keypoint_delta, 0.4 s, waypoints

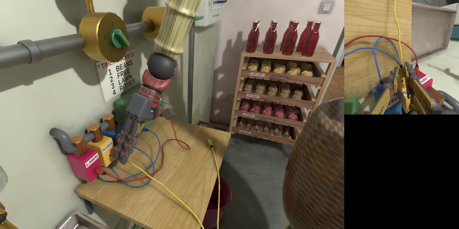R -149 375 405, -43 82 -39, -36 -55 -76, 13. Camera 464, -1 52 86, 100 3 0

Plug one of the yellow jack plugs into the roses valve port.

R490501505496492490505507511
